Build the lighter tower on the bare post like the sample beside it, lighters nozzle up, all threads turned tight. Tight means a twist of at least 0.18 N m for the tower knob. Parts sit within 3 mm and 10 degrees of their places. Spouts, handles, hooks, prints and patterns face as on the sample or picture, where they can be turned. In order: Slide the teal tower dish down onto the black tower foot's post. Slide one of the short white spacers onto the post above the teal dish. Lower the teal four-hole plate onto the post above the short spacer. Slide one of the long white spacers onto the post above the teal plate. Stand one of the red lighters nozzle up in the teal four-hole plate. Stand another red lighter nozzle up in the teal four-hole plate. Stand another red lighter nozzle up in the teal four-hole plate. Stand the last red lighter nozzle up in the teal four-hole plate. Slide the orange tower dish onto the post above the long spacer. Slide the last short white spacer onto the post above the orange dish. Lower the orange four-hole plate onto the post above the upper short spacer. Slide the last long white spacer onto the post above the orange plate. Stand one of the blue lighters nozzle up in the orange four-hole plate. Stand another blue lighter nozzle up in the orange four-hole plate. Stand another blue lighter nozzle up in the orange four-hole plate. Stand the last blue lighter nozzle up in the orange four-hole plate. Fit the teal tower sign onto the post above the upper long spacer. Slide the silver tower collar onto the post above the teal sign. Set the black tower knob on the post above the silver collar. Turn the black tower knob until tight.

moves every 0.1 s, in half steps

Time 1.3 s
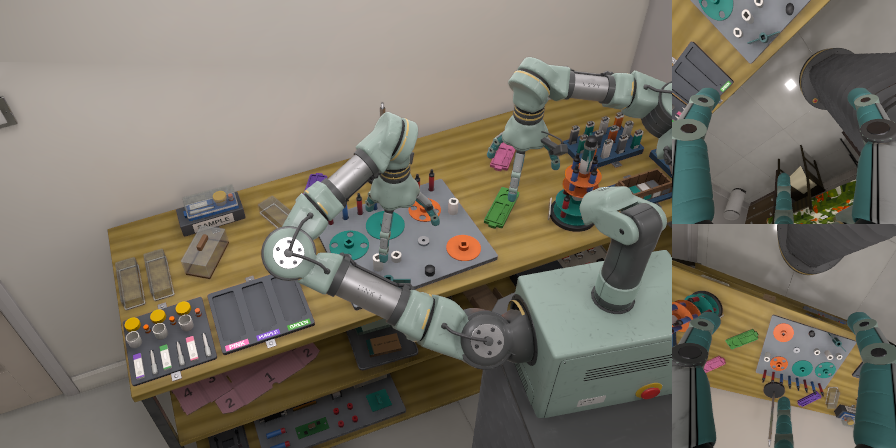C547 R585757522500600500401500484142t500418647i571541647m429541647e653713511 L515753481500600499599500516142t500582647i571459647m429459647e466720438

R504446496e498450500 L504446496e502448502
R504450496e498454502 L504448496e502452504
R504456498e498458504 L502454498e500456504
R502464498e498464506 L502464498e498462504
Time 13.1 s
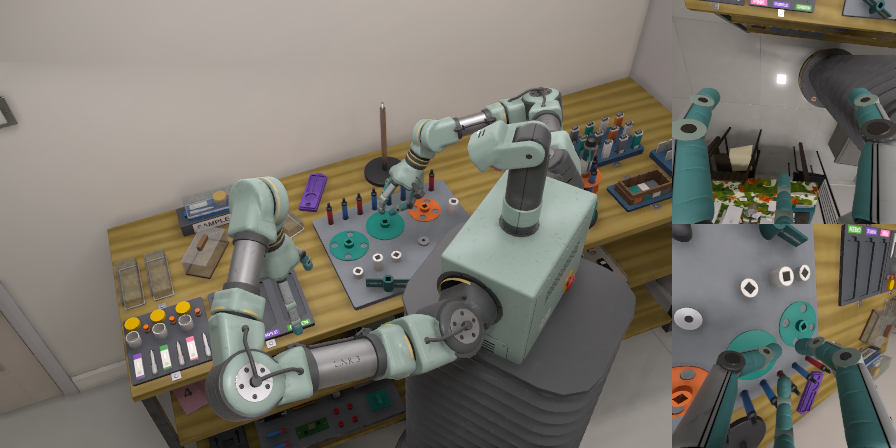C547 R513823562452585479415461536034t500489647i520511647m464521647e611763581 L459742432501600500558500581142t500582647i571459647m429459647e456708367

R511506513
R522516530
R533526548
R538530555
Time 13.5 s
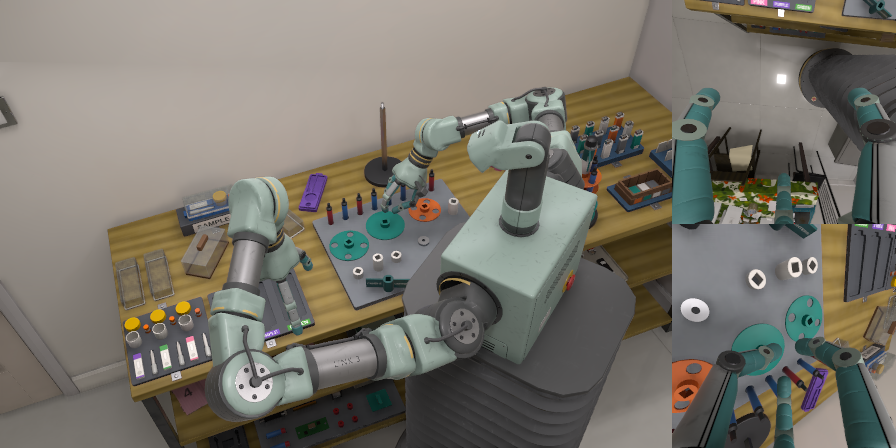C547 R516826567452585479415461536034t500489647i520511647m464521647e614763581 L459742432501600500558500581142t500582647i571459647m429459647e456708367

R534528551
R527522538
R515512519
hold
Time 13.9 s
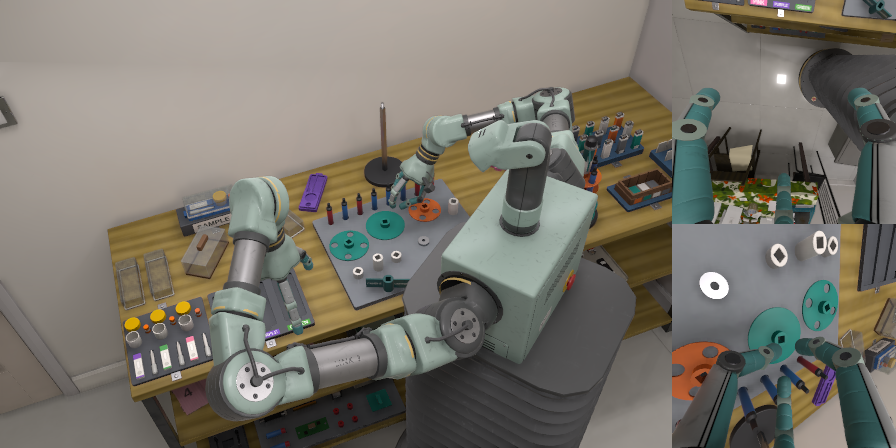C547 R521830575452585479415461536034t500489647i520511647m464521647e618763580 L460741432501600500558500581142t500582647i571459647m429459647e456708367

R502498500
R502496500500500500500
hold
hold
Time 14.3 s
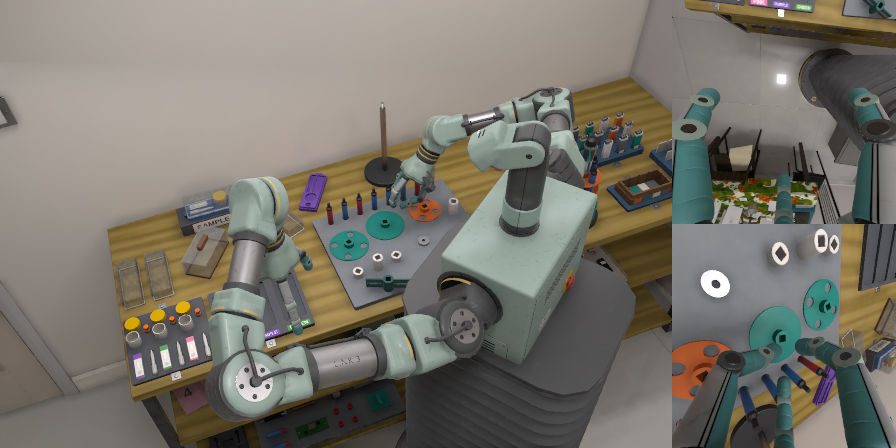C547 R521830575452585478415461536034t500489647i520511647m464521647e618763580 L459742432501600500558500581142t500582647i571459647m429459647e456708367

R488520493
R475542486
R465562481
R463562483
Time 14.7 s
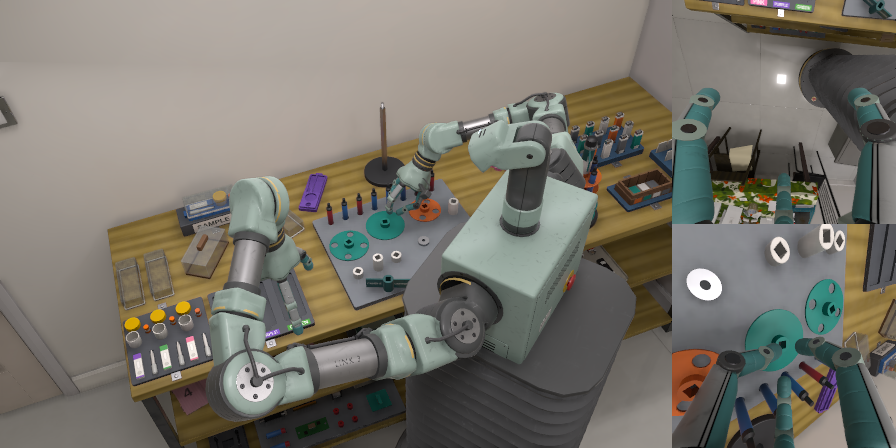C547 R518837573452585478415461536034t500489647i520511647m464521647e614767580 L460741432501600500558500581142t500582647i571459647m429459647e456708367

R469552486
R479538488
R484526493
R488520495
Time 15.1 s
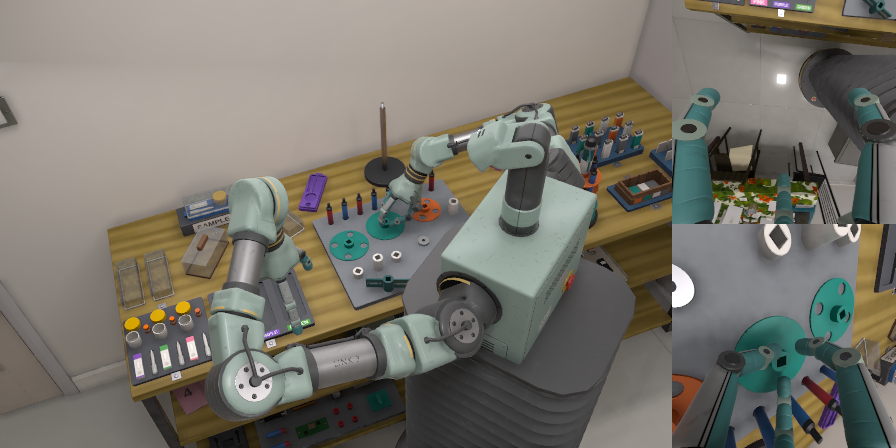C547 R513845571452585478415461536034t500489647i520511647m464521647e608773578 L459742432501600500558500581142t500582647i571459647m429459647e456708367

R492512497
hold
hold
hold
hold
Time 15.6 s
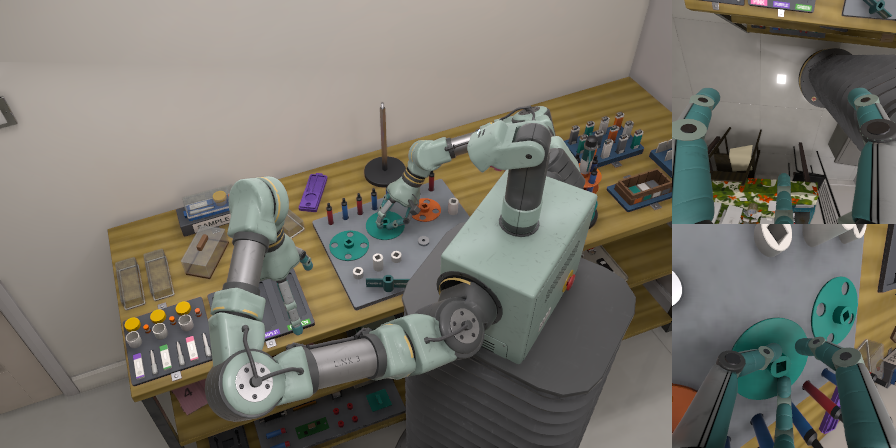C547 R512847571452585478415461536034t500489647i520511647m464521647e607775578 L459741432501600500558500581142t500582647i571459647m429459647e456708367

hold
R500496498
R498496498
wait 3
Rm508495500
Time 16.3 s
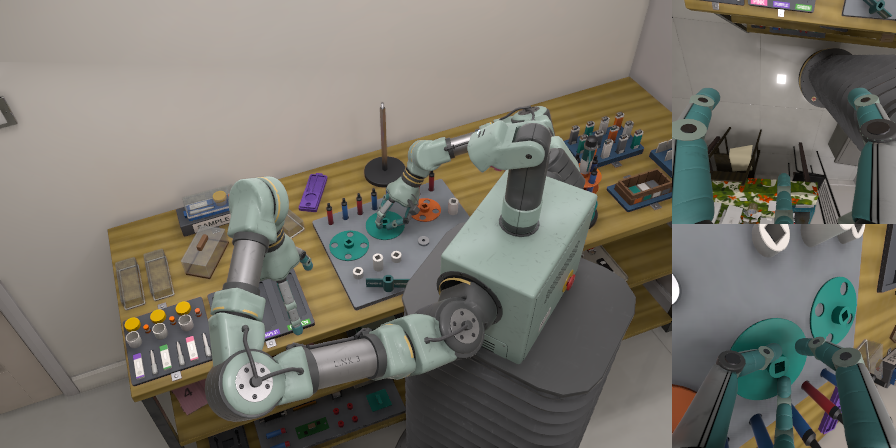C547 R511847571452585478415461536034t500489647i520511647m465521647e607775578 L459742432501600500558500581142t500582647i571459647m429459647e456708367

hold
hold
Rm504498500
Rm505497499
